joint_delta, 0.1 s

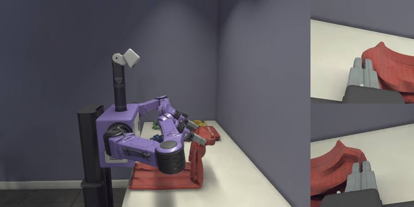R joints 95 46 93 142 -103 -117 131, 467 -99 1052, 86 0 -50, 0 -100 0, 4. L joints 97 52 92 144 -104 -113 127, 469 123 1052, 86 1 -51, 0 -100 0, 4. Torso joints 706. Base. Camera 265 -1053 1456, -3 98 -21, 100 2 -3

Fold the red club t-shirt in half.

R501500501499502500499498 L500499500499500500500499 B500500500
